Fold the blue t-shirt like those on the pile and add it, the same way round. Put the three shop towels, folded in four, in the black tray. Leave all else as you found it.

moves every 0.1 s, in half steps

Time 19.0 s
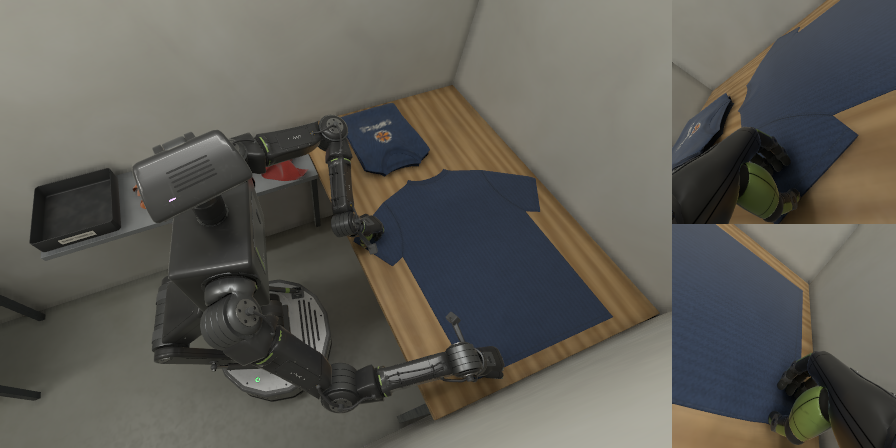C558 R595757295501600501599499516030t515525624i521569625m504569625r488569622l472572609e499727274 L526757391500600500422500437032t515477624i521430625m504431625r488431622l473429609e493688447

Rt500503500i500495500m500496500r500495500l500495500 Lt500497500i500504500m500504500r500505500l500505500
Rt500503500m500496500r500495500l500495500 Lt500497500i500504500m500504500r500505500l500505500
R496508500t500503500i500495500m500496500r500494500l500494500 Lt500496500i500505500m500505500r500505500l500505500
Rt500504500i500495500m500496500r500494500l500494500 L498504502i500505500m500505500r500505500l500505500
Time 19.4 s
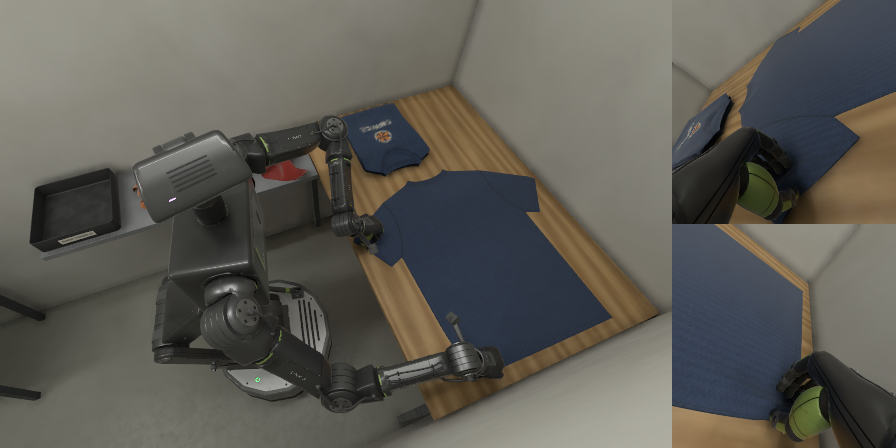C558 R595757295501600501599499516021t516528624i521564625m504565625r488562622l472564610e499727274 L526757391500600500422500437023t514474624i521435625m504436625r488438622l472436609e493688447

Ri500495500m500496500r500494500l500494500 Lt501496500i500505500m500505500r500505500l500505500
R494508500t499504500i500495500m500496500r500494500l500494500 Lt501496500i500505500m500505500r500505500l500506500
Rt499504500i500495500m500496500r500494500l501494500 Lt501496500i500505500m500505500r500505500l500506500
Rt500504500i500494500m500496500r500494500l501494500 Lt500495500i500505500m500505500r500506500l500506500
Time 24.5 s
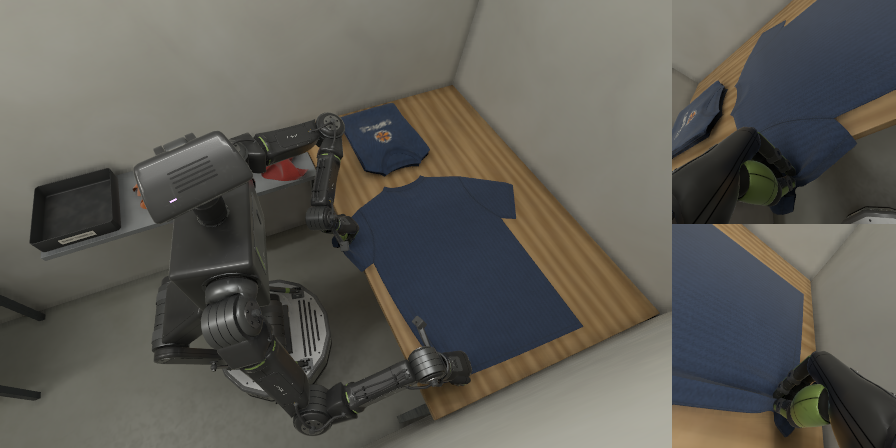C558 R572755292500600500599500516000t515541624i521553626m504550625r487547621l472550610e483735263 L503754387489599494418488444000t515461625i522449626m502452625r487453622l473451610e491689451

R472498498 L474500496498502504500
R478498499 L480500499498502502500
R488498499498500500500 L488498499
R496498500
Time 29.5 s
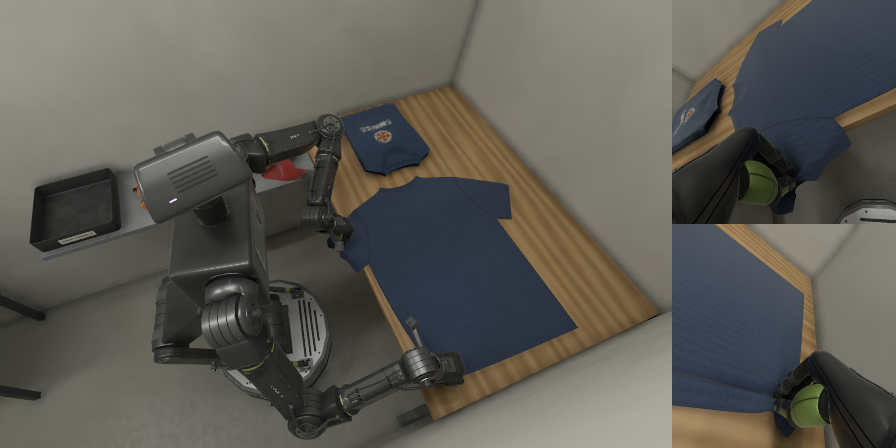C558 R568755291500600499599500516000t515541624i521553626m504550625r487547621l472550610e480736262 L500754387488599493417486445000t515461625i522449626m502452625r487453622l473451610e490690451

R500490502 L506482504
R502488502500500502500 L510474507498504502500
R504486504500500504500 L514468507
R506484504500500504500 L517464509498506502500
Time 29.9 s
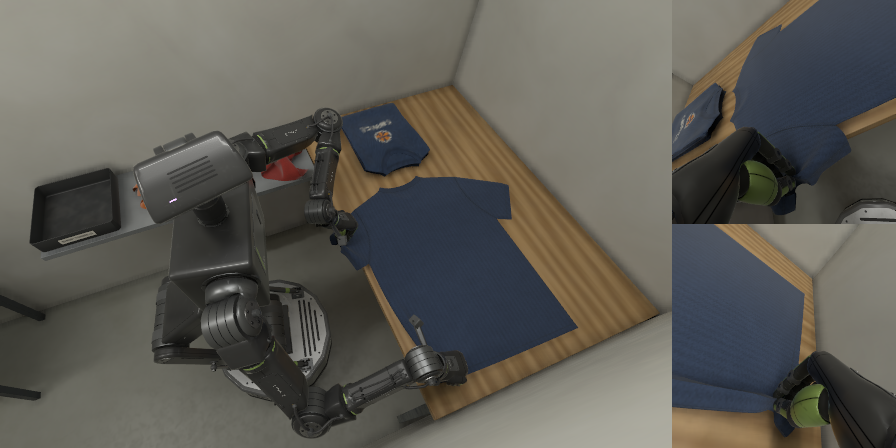C558 R569752291497600499599503516000t515541624i521553626m504550625r487547621l472550610e482735262 L503748388487599492416484448000t515461625i522449626m502452625r487453622l473451610e489686454

R508484504500500504500 L521462511498506502500
R508484504500500506500 L523462511498506502500
R506484504 L523464511498506502500e489468517
R508484504500500504500 L525464510498506502500
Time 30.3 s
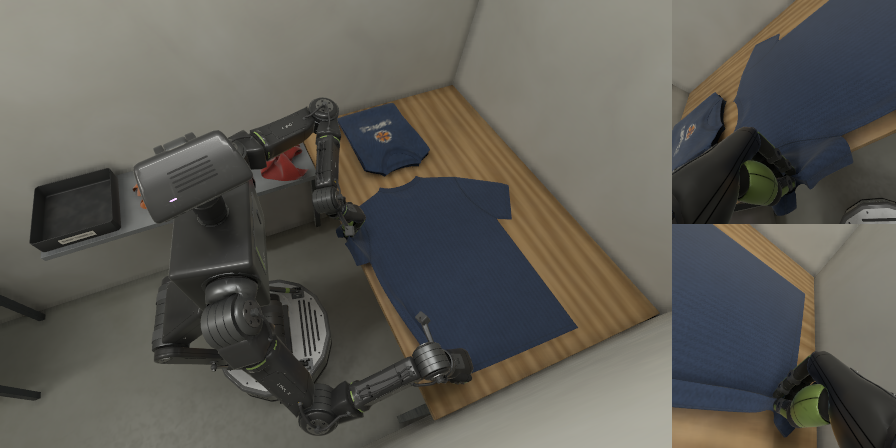C558 R571750292494600499599506516000t515541624i521553626m504550625r487547621l472550610e486732263 L508741390485598491414483452000t515461625i522449626m502452625r487453622l473451610e487680458

R508484504500498504500 L525464512500504502500
R510484505500498504500 L527466512500504502500
R510486505500500504500 L529468512498506502500
R510486507498500504500 L531470514
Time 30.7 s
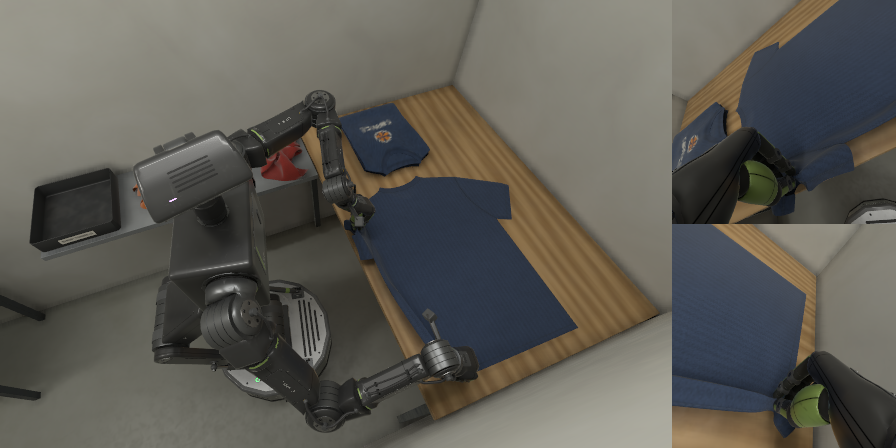C558 R573747293490600499598510516000t515542624i521553626m504550625r487547621l472550610e491730265 L514734392483598491413481455000t515461625i522449626m502452625r487453622l473451610e485675460

R510486507498500504500 L531470514498504502500
R510486505500500504500 L531470514498504502500
R510486505500500504500 L533472514500504500500
R512486505500500504500 L533474514500504500500
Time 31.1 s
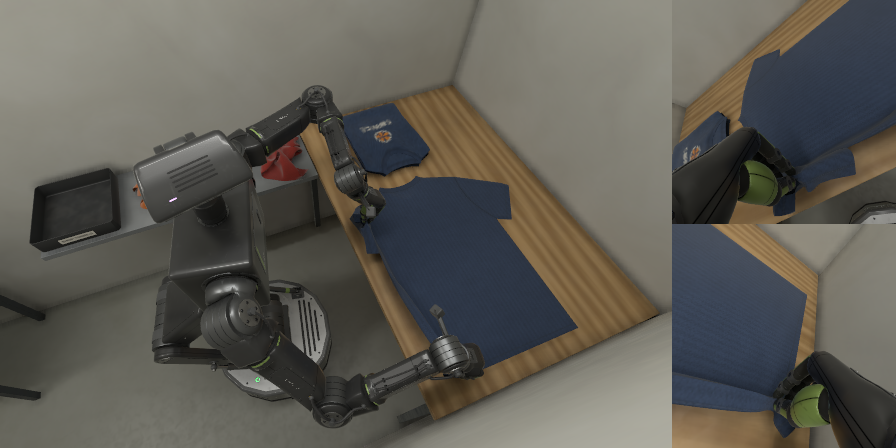C558 R576745294487599498598514516000t515542624i521553626m504550625r487547621l472550610e495727267 L522728395481598491411479459000t515460624i522449626m502452625r487453622l473451610e483672462

R512488505500500504500 L535472514498506502500
R512488507500500504500 L535472514
R512488507 L535474514500504502500e500482498
R512488507498500502500 L535476514500504502500
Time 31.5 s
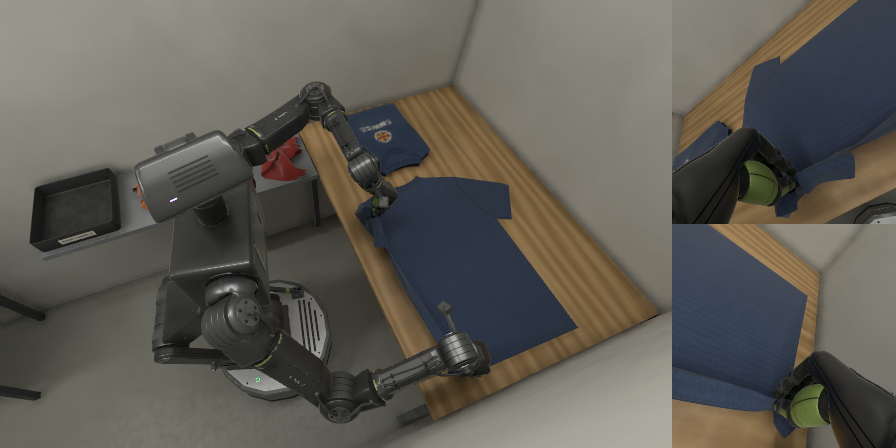C558 R579743295484599498597516516000t515542624i521553626m504550625r487547621l472550610e499725269 L531722398479597491410477462000t515460624i522449626m502452625r487453622l473451610e483669462

R512488505498498504500 L537478514500504502500
R512490505500498504500 L537482514498506500500
R512492505500500504500 L537488516498506500500
R512496507500500504500 L537494516500504502500
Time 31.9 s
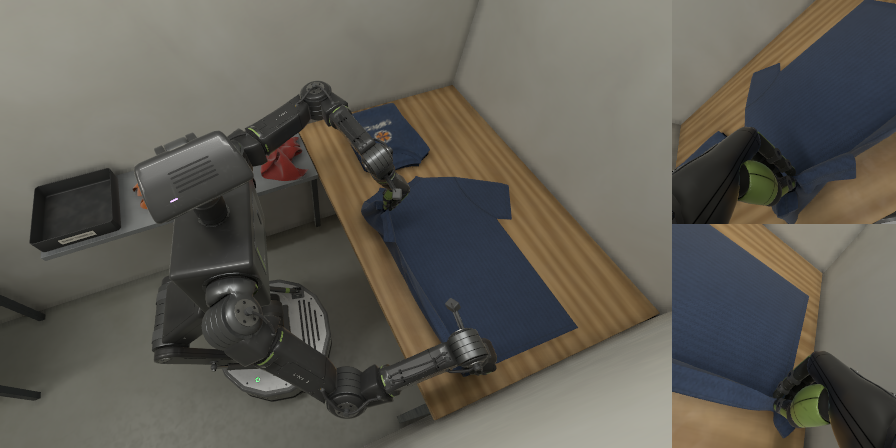C558 R582741296481598497597520517000t515542624i521553626m504550625r487547621l472549610e503722271 L539719401477597491409476466000t515460624i522449626m502452625r487453622l473451610e483668462

R512498507500500504500 L537500514500504502500
R512500507500500504500 L537508514500504500500
R512502505498500504500 L537514516500504500500
R512502505 L537516516498504502500
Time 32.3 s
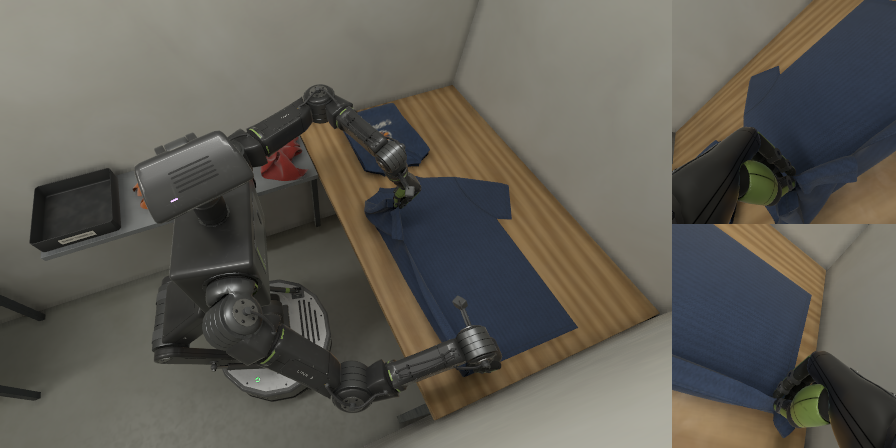C558 R584742297478597496596523517000t515542624i521553626m504550625r487547621l472550610e506719274 L547721404476597492409475468000t515460624i522449626m502452625r487453622l473451610e485670460

R512504507500500502500 L537518516498504502500
R512504507500500504500 L537520514500504500500
R512504505500500504500 L535522514500504500500e513504485
R510504505500500504500 L535520514500506502500e513508485
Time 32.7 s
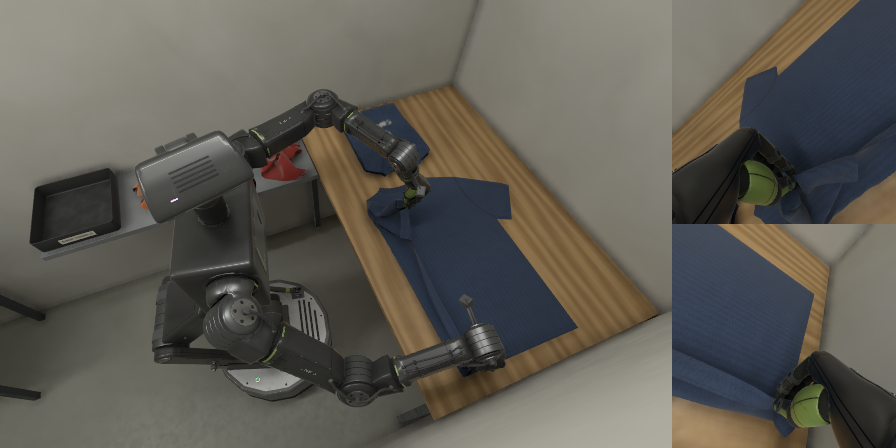C558 R587744298474597496595526517000t515542624i521553626m504550625r487547621l472550610e508717277 L556727408474596492408472472000t515460624i522449626m502452625r487453622l473451610e487672457

R510504505500498504500e513486515 L533518514e515512483
R512504507498498504500 L533522512500504502500
R508510506498500504500 L533526514498504502500
R510502505500500502500 L531522512498506500500
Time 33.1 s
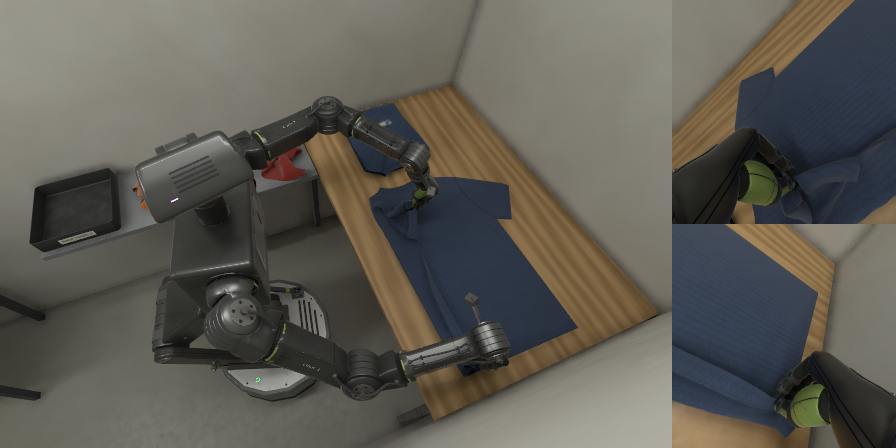C558 R590745299471596495594529517000t515542624i521553626m504550625r487547621l472549610e511714280 L564732410471595492408470475000t515460624i522449626m502452625r487453622l473451610e490675453

R510508505500500504500 L529526512500506500500
R510508505500500504500 L529528512500504502500
R508508504500500504500 L529530512500504502500
R508508504500500504500 L525530512500504500500
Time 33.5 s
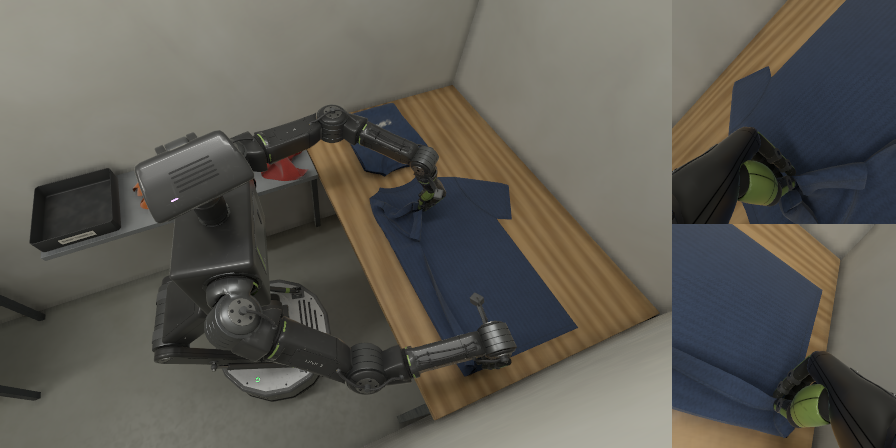C558 R592748300468595495593532517000t515542624i521553626m504550625r487547621l472549610e513711282 L570739413469595493407468479000t515460624i522449626m502452625r487453622l473451610e494679448

R508508504498500504500 L523530509500506500500
R506510504498500504500 L523532509500506502500
R506510504500498504500 L524534507500506502500
R506510502500498504500 L519532509500504502500
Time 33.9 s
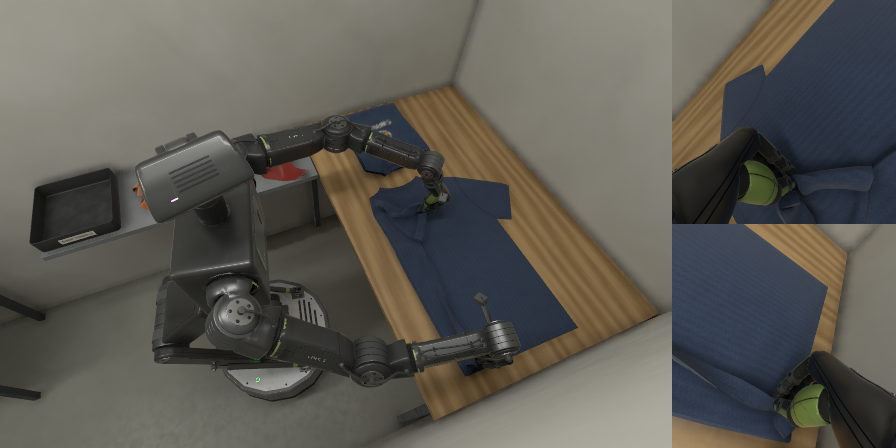C558 R594750301465593494592536518000t515542624i521553626m504550625r487547621l472549610e515708286 L576746415467594494407467483000t515460624i522449626m502452625r487453622l473451610e497683442

R504506502500500504500 L516530507500504500500
R502506502 L512522507500504500500
R502504502498500502500 L506516504
L502508502
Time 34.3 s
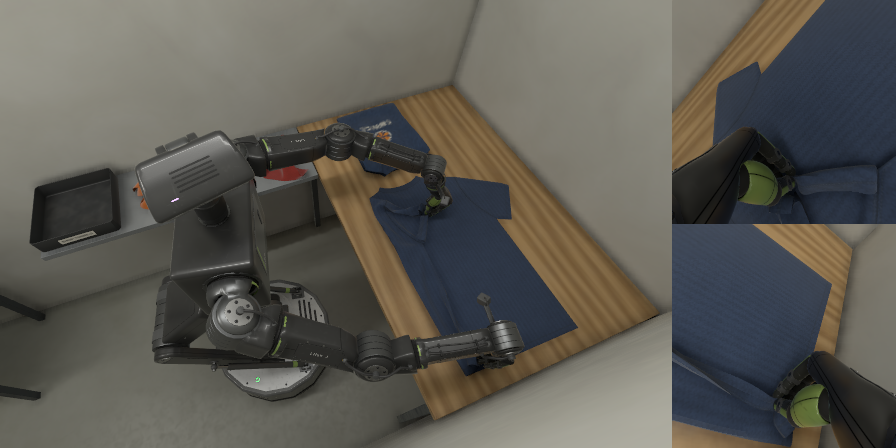C558 R595752301462592493591538518000t515542624i521553626m504550625r487547621l472549610e517705288 L578751416466594494407466485000t515460624i522449626m502452625r487453622l473451610e498686437

hold
hold
hold
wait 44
R496498502500500498500
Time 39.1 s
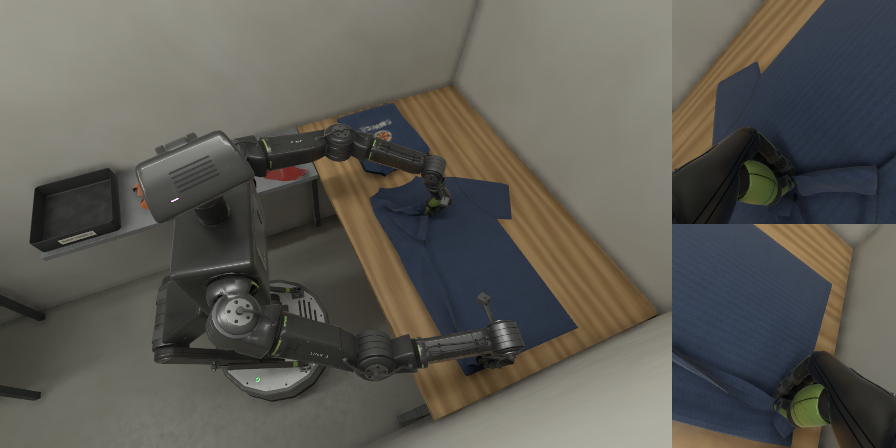C558 R595752301462592493591538517000t515542624i521553626m504551625r487547621l472549610e517704288 L579751416467594494407466485000t515460624i522449626m502452625r487453622l473451610e499687437

R498500502502500496500 L502500502500502498500
R500502500502500492500 L504504504500502494500
R500502500503500490500 L506506504501500490500
R500504502501500490500 L506506506501500490500
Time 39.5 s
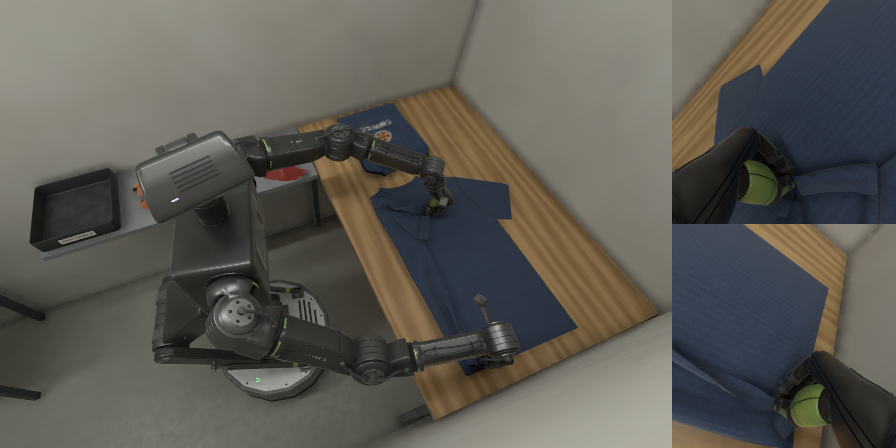C558 R596753301468595494593533518000t515542624i521553626m504551625r487547621l472549610e516708287 L580753416471596495405471485000t515460624i522449626m502452625r487453622l473451610e498687438

R502504502501500490500 L504506504501500490500
R502504502503500490500 L504506504502500492500
hold
L500498502500500498500
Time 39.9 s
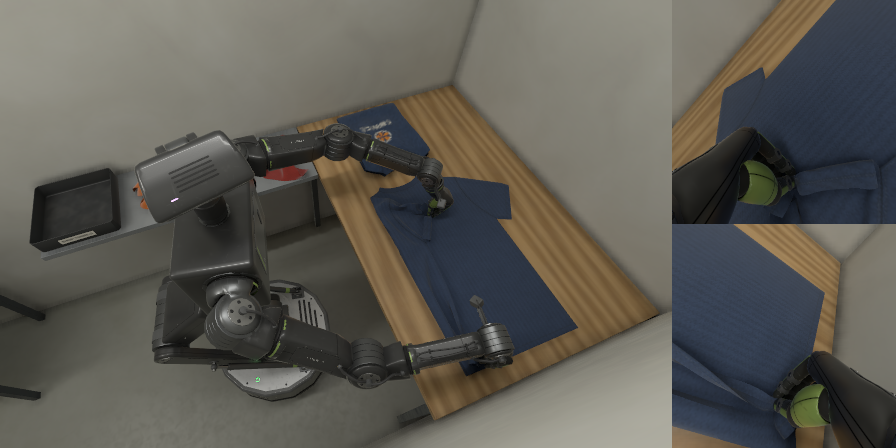C558 R597754302473596495594528519000t515542624i521553626m504551625r487547621l472549610e514711285 L582754417475597496404475485000t515460624i522449626m502452625r487453622l473451610e497688439

hold
hold
hold
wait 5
R500498502500500496500t504533483i498481491m501492496r500501500 L500498502500500498500t504468483i497521490m503507496r500499500l499499500
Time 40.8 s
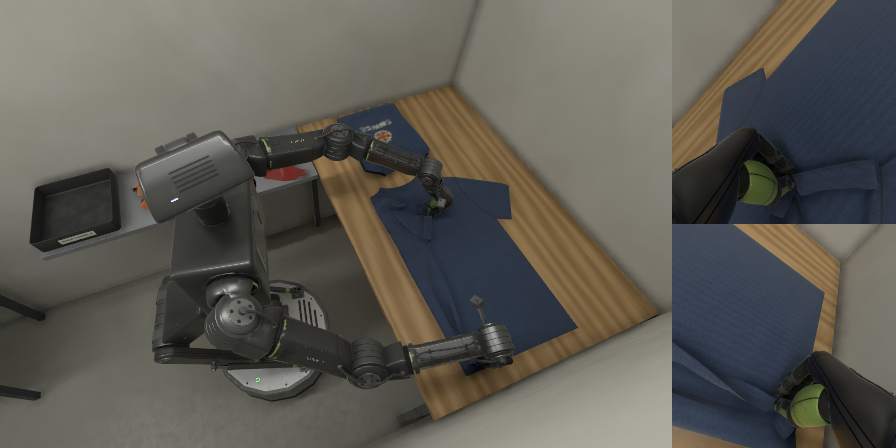C558 R597754302473596495594527519000t515542624i521553626m504551625r487547621l472549610e514711285 L582754417476597496404475485000t515460624i522449626m502452625r487453622l473451610e497688439

R502498502500500494500t502517492i499492496m500501499r499508501l498507501 L502498502500500494500t502483492i498507497m502498499r499493501l499495500
R502500500500500492500t500494499i499510500m500511500r499516501l499515501 L502498502502500494500t501505499i499491499m500490499r499484501l498481501e498494502
R502498502500500492500t500482500i499515499m500517500r500519501l501517500 L500498502502500494500t500516500i500484500m500486500r500482501l499482500
R502498502500500494500t500479501i500515499m501517500r501511500l501511499 L502496502500500494500t500519501i500483500m500486500r501489499l501486499
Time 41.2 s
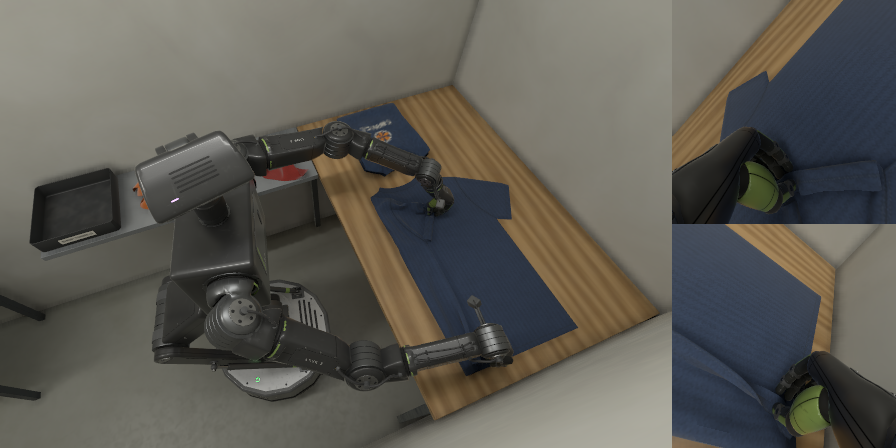C558 R598755302478597496596522519018t515532624i521565625m504565625r487565623l472565610e512713284 L583754418480598497403480485016t515469624i521437626m504439625r487436623l471434610e497687440

R502496502500500494500t500486501i500508500m500509501r501508499l501508499 L502498504500500494500t500513501i500489500m501488501r501492499l501493499
R502498502500502494500t500496500i500502500m500502500l500505499 L502498502500500494500t500504500i500497499l501496500
R502498502502502492500 L502498502500500494500
R504498502502500492500t500501500 L502498502500500494500t500499500
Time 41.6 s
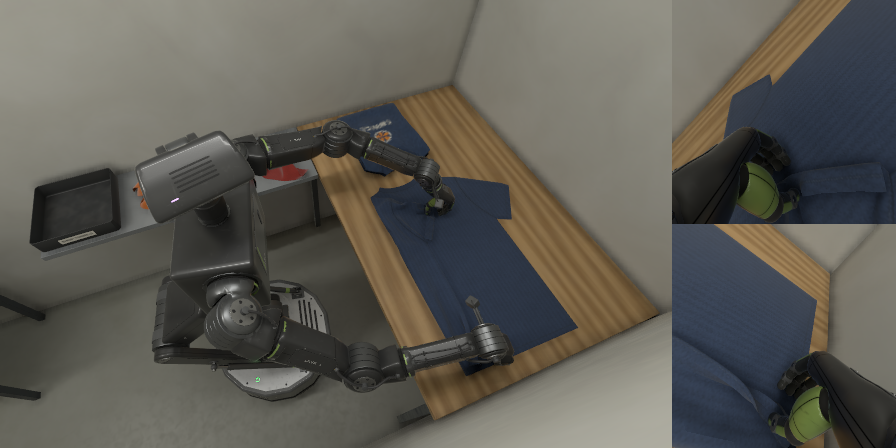C558 R599755303483598497597517518031t515523624i521570625m504569625r488570622l472571609e511715284 L584754418484599497402484485031t515477624i521431625m504430625r488430622l472428610e496688441

R504498502500500494500 L502498502502500492500
R508498506500500492500 L508498504503500490500
R513498509501500490500 L515498509501500488500m500501500
R517498509503500488500 L517498509501500488500
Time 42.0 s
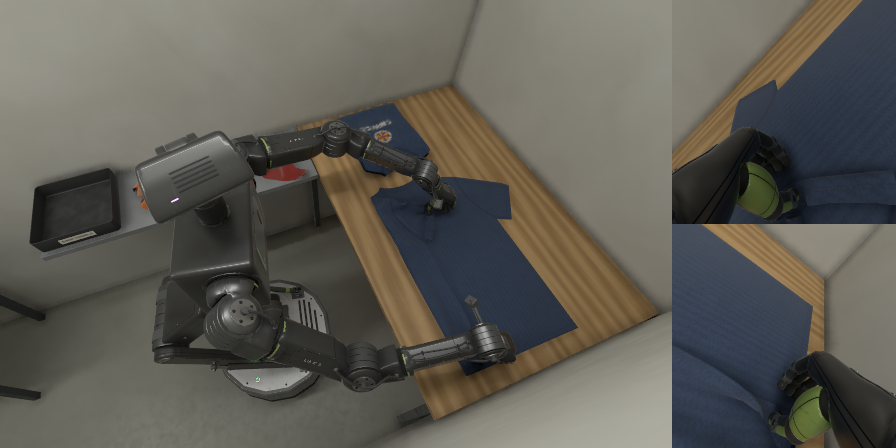C558 R602755304488599497598512518031t515524624i521570625m504569625r488570622l472571609e511716284 L587754419490600499402490485031t515476624i521431625m504430625r488430622l472428610e496688442

R520498507503500488500 L517498509503500488500
R518498507503500488500 L518498507503500488500
R517496509503500488500 L517498509503500488500
R517498509501500488500 L517498509501500486500
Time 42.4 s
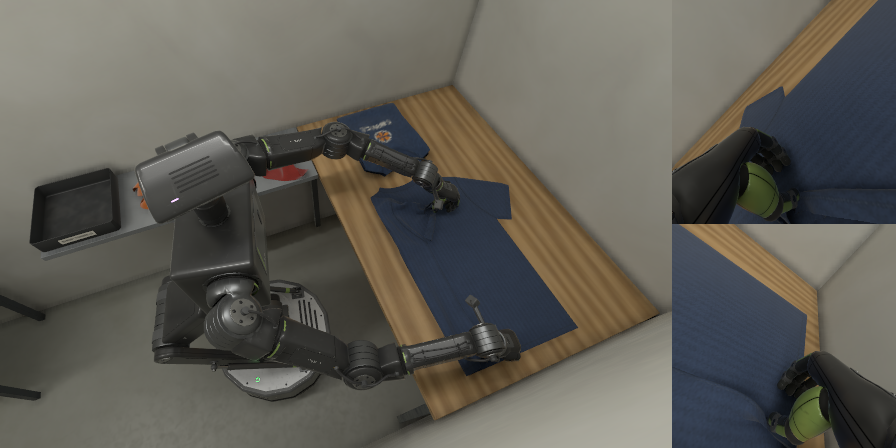C558 R607755306496600500598504519031t515524624i521570625m504569625r488570622l472571609e511716285 L591754421499600500401499485030t515476624i521431625m504431625r488430622l472428610e496689442

R518498507501500488500 L517498509501500486500
R518498507503500488500 L517498509501500488500
R518498507503500488500 L518498507503500488500
R518498507503500488500 L515498509503500486500
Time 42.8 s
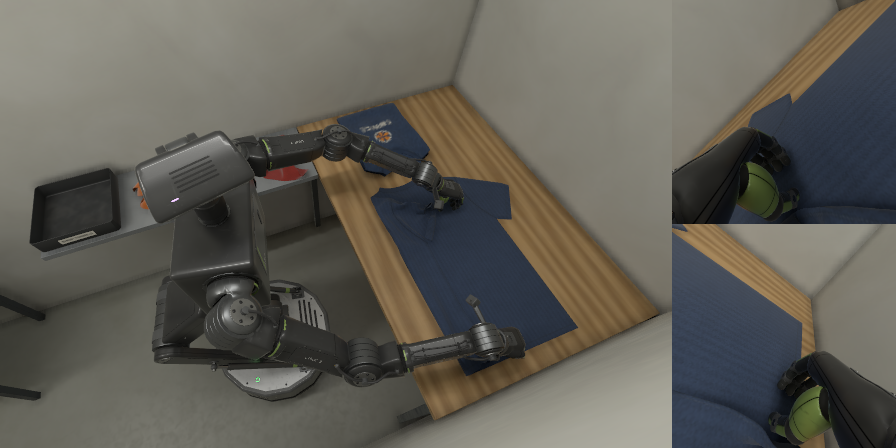C558 R612755307506600501598494519031t515524624i521570625m504569625r488570622l472571609e511716287 L597755423509600502402509485030t515476624i521431625m504431625r488430622l472428610e496691441

R516498507503500488500 L514498507503500488500
R508496506500500492500 L508498506500500492500
L502498502
R498498502
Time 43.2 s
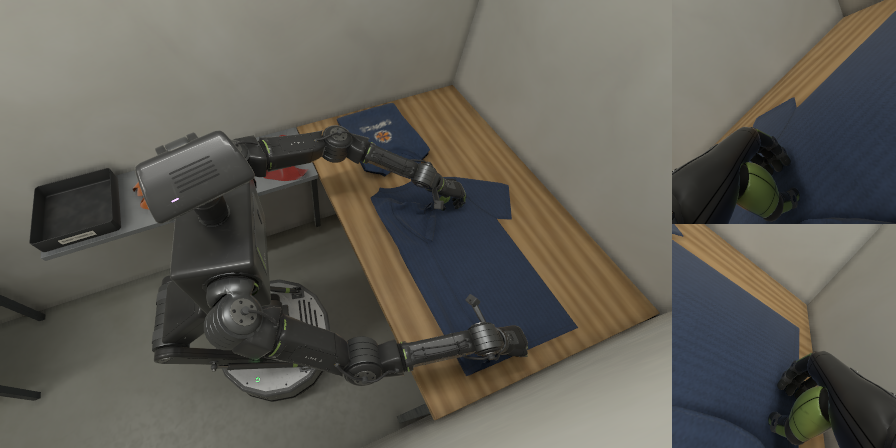C558 R614755308510599502598490519031t515524624i521570625m504569625r488570622l472571609e511716287 L599755424514599502402514485030t515476624i521431625m504431625r488430622l472428610e496692440

hold
hold
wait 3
R494482498500500502500 L494482500500500504500
R492466496500500506500 L492466500499500510500
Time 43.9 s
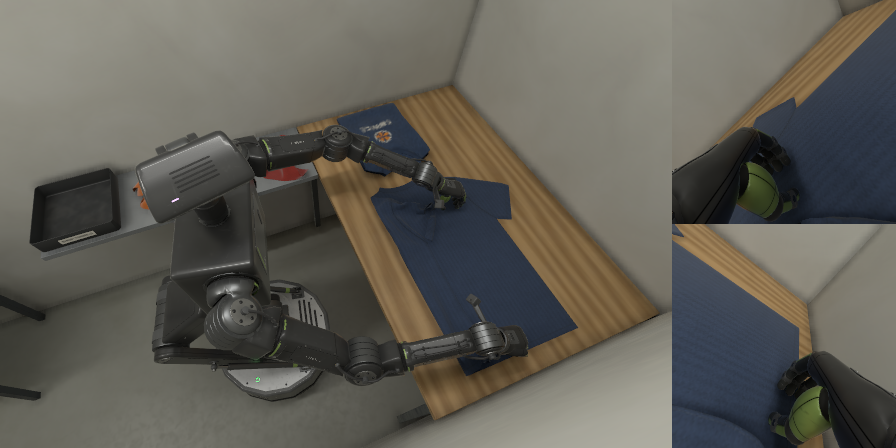C558 R614753308509600501598491519031t515524624i521570625m504569625r488570622l472571609e512716287 L599753424512599502402512485030t515476624i521431625m504431625r488430622l472428610e496691441

R488454493499500510500 L488454499499498514500
R483454491497500514500 L480456499497498518500
R475468484497500510500 L468468496497500514500e497474514
R465484480500500506500 L456486495497500510500e486480531
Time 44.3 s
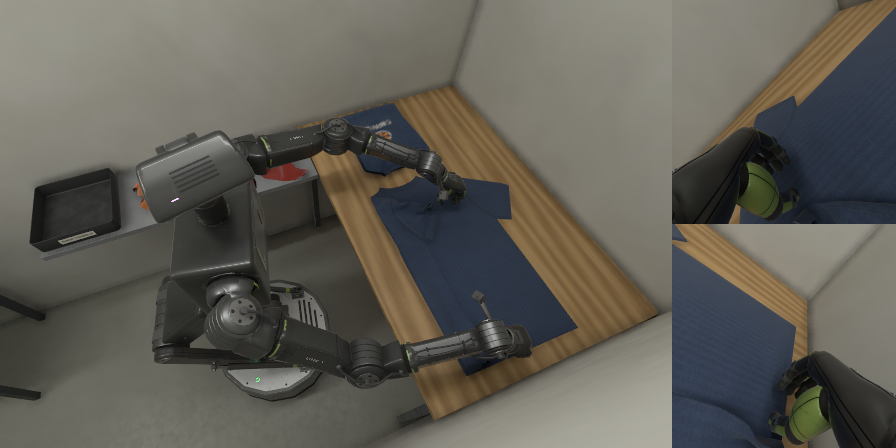C558 R610746305502600500598498519031t515524624i521570625m504569625r488570622l472571609e513713285 L593746424501600501401501484030t515476624i521431625m504431625r488430622l472428610e496686442

R451496475500500504500 L442496493
R442498470 L432498490500500502500
R438498470 L429496488
R440498470 L429498488
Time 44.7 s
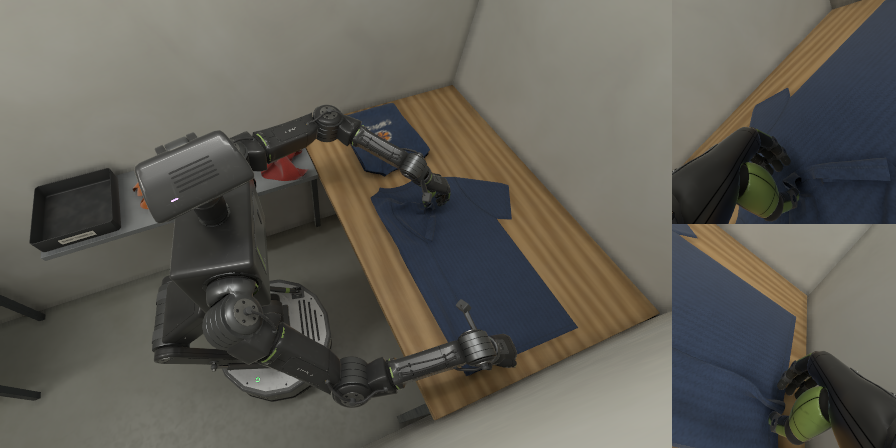C558 R598746299501600500598499519031t515524624i521570625m504569625r488570622l472571609e505721277 L579745421500600500401501484030t515476624i521431625m504431625r488430622l472428610e489683454

R447502475500500502500 L435502488500500502500
R457508479500500504500 L444510491500500504500
R467522484500500506500 L456524491498500506500e485502515
R477532489500500506500 L464534492498500508500
